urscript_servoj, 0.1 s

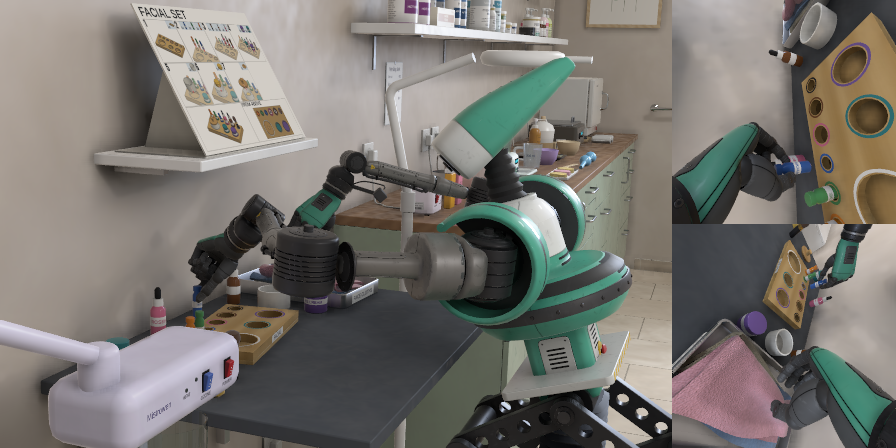R joints 104 62 -71 98 -88 72 130, 616 -261 892, 34 -28 -90, 25 95 -20, 26, tips 15 26 124, 21 68 125, 4 67 125, -13 67 122, -27 70 109. L joints 114 45 -91 102 56 -60 6, 673 135 873, 42 38 -82, -66 75 1, 5, tips 15 -33 124, 16 -60 125, 6 -45 63, -10 -43 56, -22 -42 50. Torso joints 111. Base. Camera -240 1652 1343, 38 -91 -18, -92 -39 2
servoj([1.8179, 1.0853, -1.2395, 1.7057, -1.5276, 1.2594, 2.2685]) # right
rq_move(186) # right
set_thumb([0.015, 0.026, 0.124]) # right
set_index([0.021, 0.068, 0.125]) # right
set_middle([0.004, 0.067, 0.125]) # right
set_ring([-0.013, 0.067, 0.122]) # right
set_little([-0.027, 0.070, 0.109]) # right
servoj([1.9853, 0.7813, -1.5895, 1.7741, 0.9765, -1.0437, 0.1086]) # left
rq_move(242) # left
set_thumb([0.015, -0.033, 0.124]) # left
set_index([0.016, -0.060, 0.125]) # left
set_middle([0.006, -0.045, 0.063]) # left
set_ring([-0.010, -0.043, 0.056]) # left
set_little([-0.022, -0.042, 0.050]) # left
set_torso([0.111])
set_base([0.000, 0.000, 0.0000])

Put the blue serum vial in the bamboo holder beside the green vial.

set_index([0.021, 0.067, 0.125]) # right
set_ring([-0.013, 0.068, 0.122]) # right
set_little([-0.027, 0.069, 0.109]) # right
servoj([1.9757, 0.7815, -1.5944, 1.8226, 0.9256, -1.0886, 0.1944]) # left
rq_move(255) # left
set_thumb([0.016, -0.047, 0.120]) # left
set_index([0.018, -0.046, 0.121]) # left
set_little([-0.021, -0.041, 0.051]) # left
set_base([0.000, 0.000, -0.0001])
